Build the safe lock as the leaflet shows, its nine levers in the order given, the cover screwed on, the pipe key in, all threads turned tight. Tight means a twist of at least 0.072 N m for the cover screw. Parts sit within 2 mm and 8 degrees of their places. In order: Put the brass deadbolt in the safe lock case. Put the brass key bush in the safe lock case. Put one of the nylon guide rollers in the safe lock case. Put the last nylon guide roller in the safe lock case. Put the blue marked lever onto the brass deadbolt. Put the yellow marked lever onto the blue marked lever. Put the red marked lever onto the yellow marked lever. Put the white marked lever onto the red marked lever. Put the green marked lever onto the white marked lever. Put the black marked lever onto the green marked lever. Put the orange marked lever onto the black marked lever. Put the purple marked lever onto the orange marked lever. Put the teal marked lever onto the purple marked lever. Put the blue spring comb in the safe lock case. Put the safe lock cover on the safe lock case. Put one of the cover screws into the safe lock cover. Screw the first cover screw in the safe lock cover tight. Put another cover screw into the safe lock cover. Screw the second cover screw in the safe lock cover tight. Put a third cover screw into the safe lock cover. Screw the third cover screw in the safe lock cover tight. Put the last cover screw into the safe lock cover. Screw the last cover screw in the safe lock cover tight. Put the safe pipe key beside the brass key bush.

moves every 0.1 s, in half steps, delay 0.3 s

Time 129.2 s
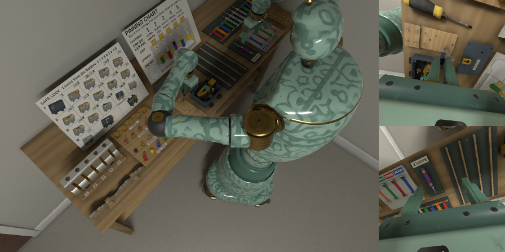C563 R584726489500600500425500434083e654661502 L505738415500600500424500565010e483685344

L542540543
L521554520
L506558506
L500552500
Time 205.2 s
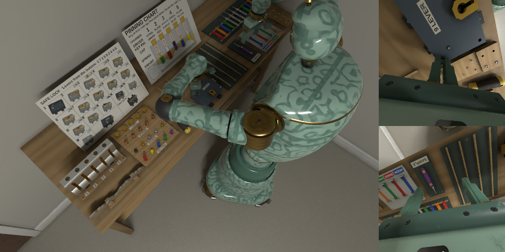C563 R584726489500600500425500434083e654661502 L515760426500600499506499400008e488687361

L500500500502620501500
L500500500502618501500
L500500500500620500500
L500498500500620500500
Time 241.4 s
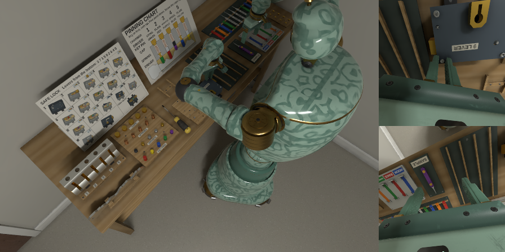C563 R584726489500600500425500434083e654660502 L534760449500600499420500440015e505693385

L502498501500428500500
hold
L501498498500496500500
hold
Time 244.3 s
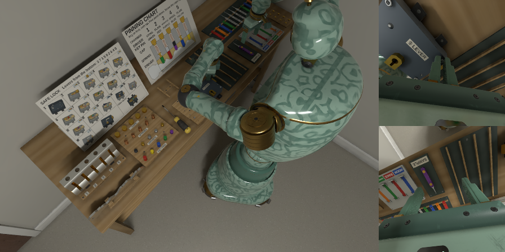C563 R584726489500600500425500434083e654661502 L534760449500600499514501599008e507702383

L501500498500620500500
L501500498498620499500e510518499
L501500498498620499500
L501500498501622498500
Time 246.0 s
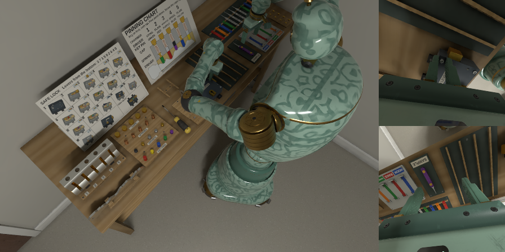C563 R584726489500600500425500434083e654661502 L534760449500600499585499448016e510708382

L500500500500380500500
L500498500499380502500
L500498500499380502500
L501498498502380501500e496494500
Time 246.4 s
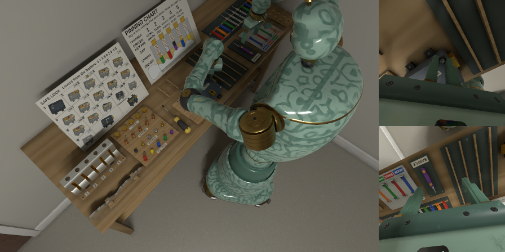C563 R584726489500600500425500434083e654661502 L534760449500600499599500513016e509706382

L501498498502380501500
L501500498500378500500
L500500500500380500500
L500500500500380500500
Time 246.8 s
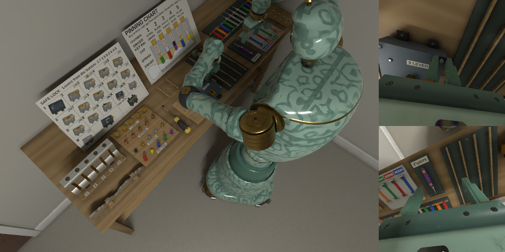C563 R584726489500600500425500434083e654661502 L534760450500600499553501585016e508704382

L501498498500378500500
L501498498500380500500
L500498500500380500500
L500500500498380499500
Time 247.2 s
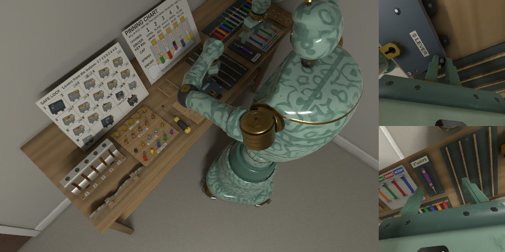C563 R584726489500600500425500434083e654661502 L535760450500600500468500595016e507701383

L501500498500380500500
L501498498500380500500
L501498498500380500500
L500498500500380500500
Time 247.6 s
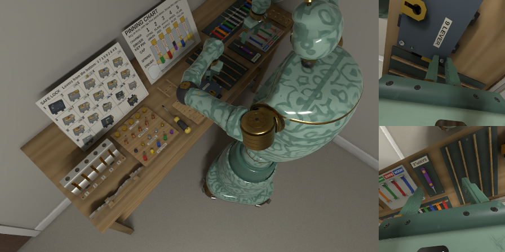C563 R584726489500600500425500434083e654661502 L534760449500600499406500535016e506697384

L500500500500380500500
L500498500500380500500
L501500498500380500500e498488504
L501498498500380500500
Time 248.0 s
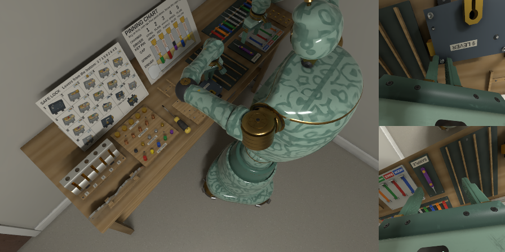C563 R584726489500600500425500434083e654661502 L535760449500600499414500449016e505693385

L501500498500404500500
L502498501500452500500
hold
hold
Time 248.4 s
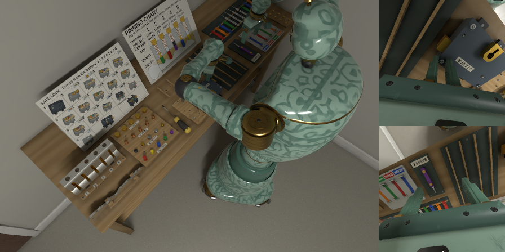C563 R584726489500600500425500434083e654661502 L534761449500600499474499403016e504690386

hold
L501500498500502500485
hold
hold
hold
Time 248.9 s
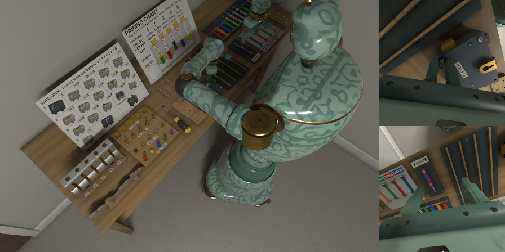C563 R584726489500600500425500434083e654661502 L535760449500600499506499400016e504689386

L500498500502524501500
L500498500502568501500
L500498500500602500500
L500498500500612500500
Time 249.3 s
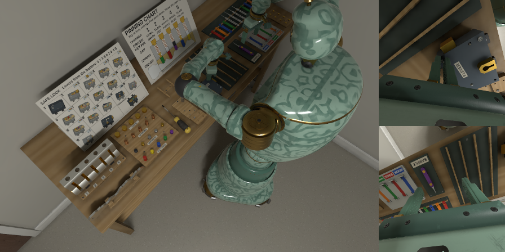C563 R584726489500600500425500434083e654661502 L535760449500600499506499400008e504689386

L500498500500614500500
L500498500500614500500
L500498500500614500500
L500498500500614500500
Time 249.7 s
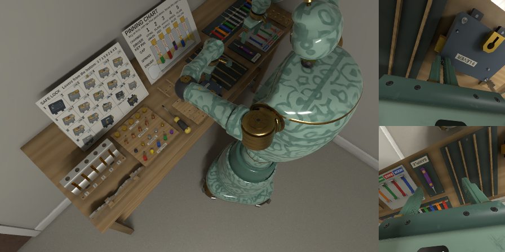C563 R584726489500600500425500434083e654661502 L535760449500600499445499417008e505692385

L500498500500612500500
L500498500501614498500
L500498500501614498500
L500498500500614500500
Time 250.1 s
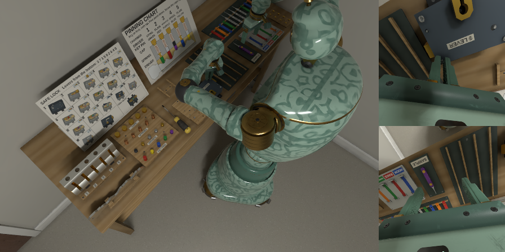C563 R584726489500600500425500434083e654661502 L534760449500600499401500485008e505695384

L500498500500612500500
L502498501500612500500
L502498501500614500500
L503498499500614500500e507520495
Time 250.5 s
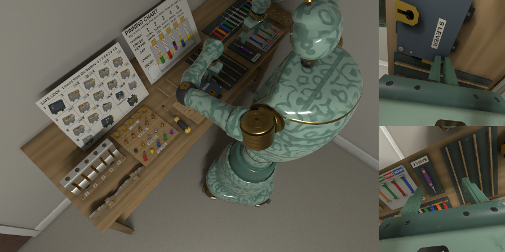C563 R584726489500600500425500434083e654661502 L534760449500600499423501564008e506699383

L501498498500616500500
L501498498501612498500
L501498498501612498500
L501498498500614500500
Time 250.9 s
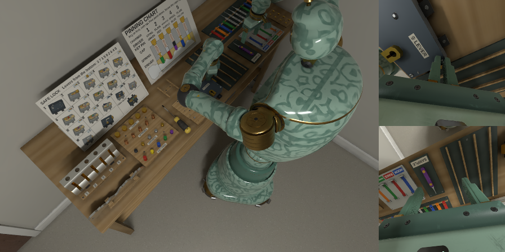C563 R584726489500600500425500434083e654661502 L534760449500600499496501600008e507702383

L501498498500616500500
L501498498500614500500
L501500498500612500500
L501500498500614500500
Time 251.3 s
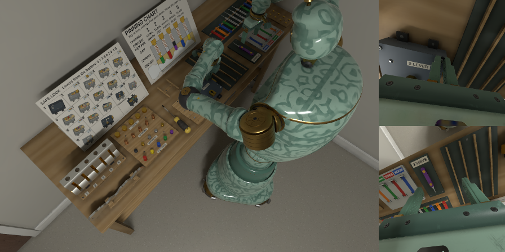C563 R584726489500600500425500434083e654661502 L534760450500600499571501570008e508705382

L501500498500590500500
L501500498500546500500
hold
hold
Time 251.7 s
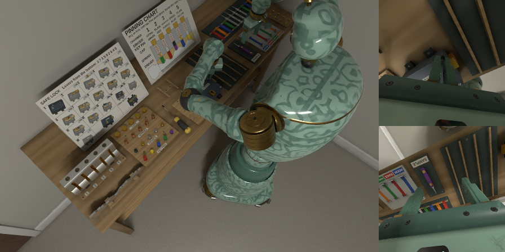C563 R584726489500600500425500434083e654661502 L534760450500600499600500494008e509707382

L501500498500500500511
hold
hold
hold
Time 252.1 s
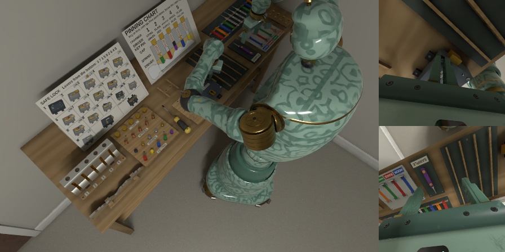C563 R584726489500600500425500434083e654661502 L534760449500600500597500474007e510707382

L500496500500498500500
L497484496500490500500
L497470489500478500500
L490472465500454500500
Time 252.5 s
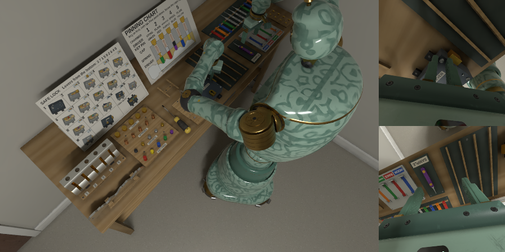C563 R584726489500600500425500434083e654661502 L535760449500600499597500474018e510708382

L481482442500432500500
L474492422500414500500
L471498411500400500500e447488426
L469500406498396499500e449488418
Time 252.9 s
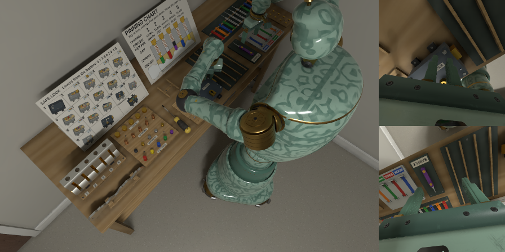C563 R584726489500600500425500434083e654661502 L533756445500600500600500499018e506705379

L470500404498396499500
L470502404498394499500
L469500406498394499500
L469502406498396499500
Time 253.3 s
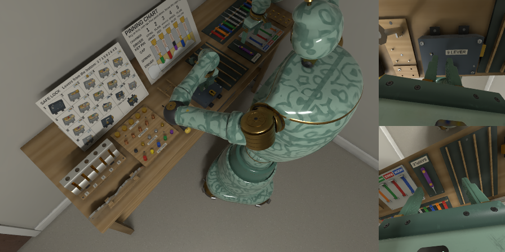C563 R584726489500600500425500434083e654660502 L527755426500600500577500564018e494702364

L472504410498400499500
L475514420498410499500
L480524437498420499500e499506431
L486532458498436499500
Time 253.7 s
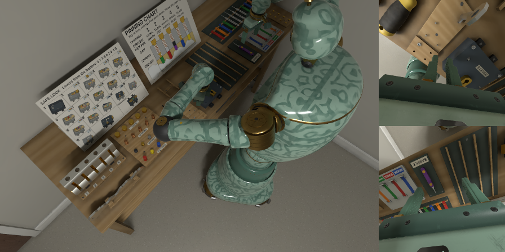C563 R584726489500600500425500434083e654661502 L520755407500600500510500599018e486697345

L492534477498452499500
L498524492499474502500
hold
L501500498
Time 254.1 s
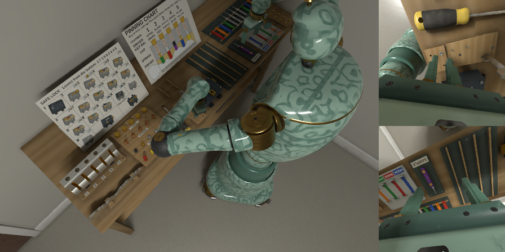C563 R584726489500600500425500434083e654660502 L517761395501600500457501590018e485698331

hold
hold
L500508500
L500516500
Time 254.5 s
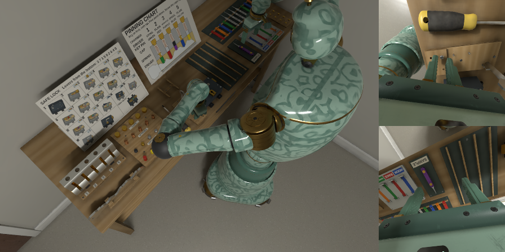C563 R584726489500600500425500434083e654660502 L516763394500600499451500587018e486699330

L501518498
L500516500
L502512501
hold
L500502500
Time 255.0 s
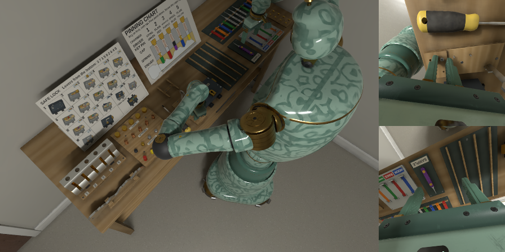C563 R584726489500600500425500434083e654660502 L516765394500600499451501587018e486700330

hold
hold
hold
L501498498500500500489
